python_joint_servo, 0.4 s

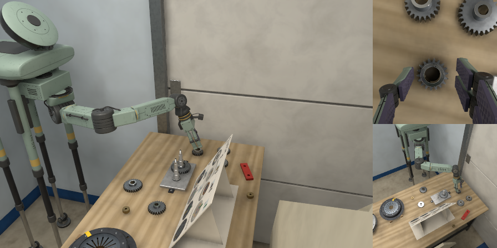R joints 26 101 -92 85 -95 73 45, 867 193 73, 37 10 -92, 28 -96 0, 58. Torso joints 618. Base. Camera 1316 -1100 925, -32 82 -48, 93 36 -2
arm.servo_j([0.452, 1.754, -1.608, 1.485, -1.663, 1.266, 0.786])
arm.gripper.move(0.058)
torso.move(0.618)
base.move(0.000, 0.000, 0.000)

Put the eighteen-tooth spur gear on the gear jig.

arm.servo_j([0.443, 1.745, -1.613, 1.478, -1.668, 1.255, 0.775])
